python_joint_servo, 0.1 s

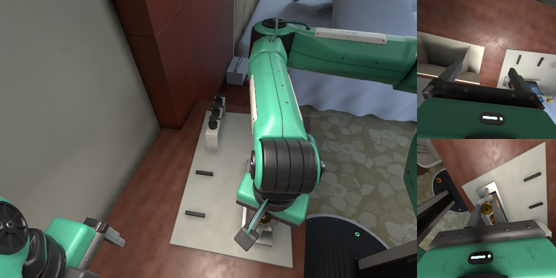R joints 91 11 -86 110 -88 93 -159, 429 64 960, -1 0 -100, 98 -19 -1, 27. L joints 97 39 -80 83 93 -104 45, 663 253 1061, 0 0 -100, 0 -100 0, 110. Torso joints 580. Camera 472 227 1414, 22 -59 -78, -96 -26 -7
right.servo_j([1.589, 0.188, -1.506, 1.924, -1.529, 1.627, -2.780])
right.gripper.move(0.027)
left.servo_j([1.686, 0.689, -1.402, 1.454, 1.630, -1.821, 0.780])
left.gripper.move(0.110)
torso.move(0.580)

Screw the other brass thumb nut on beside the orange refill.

right.servo_j([1.585, 0.187, -1.509, 1.924, -1.534, 1.624, -2.779])
right.gripper.move(0.001)
